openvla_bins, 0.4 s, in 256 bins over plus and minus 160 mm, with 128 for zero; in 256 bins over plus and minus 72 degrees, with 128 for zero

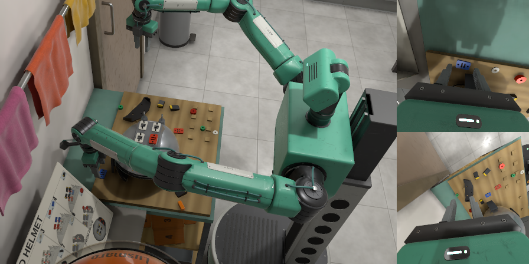R -218 -333 1640, -9 66 75, 91 37 -21, 33. L -364 132 1549, 5 66 75, 11 -75 65, 53. Base. Camera 1350, 10 -65 -75

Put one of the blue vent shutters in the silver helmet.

128 128 128 128 128 128 77 132 140 143 127 133 133 123 128 128 128
